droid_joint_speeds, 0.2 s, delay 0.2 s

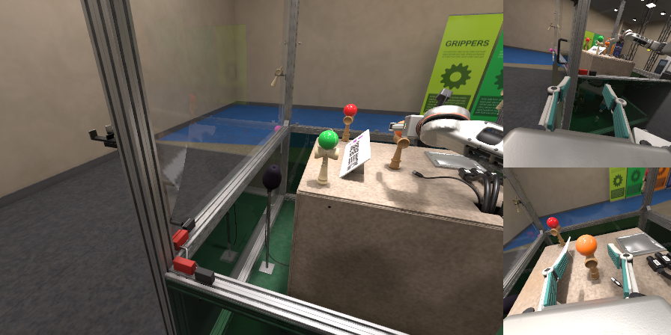R joints 84 86 -62 92 44 -66 -96, 656 -826 1097, 68 -68 -27, -71 -71 0, 90. L joints 21 77 -37 115 -11 44 -130, 509 243 904, 38 -93 0, -93 -38 0, 75. Torso joints 198. Camera 185 -39 1314, 82 -38 -43, -42 -91 0

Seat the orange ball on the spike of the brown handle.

[0.00, 0.05, 0.02, 0.11, 0.04, -0.08, 0.05, 0.37, 0.00, 0.00, 0.00, 0.00, 0.00, 0.00, -0.01, 0.48, 0.000]
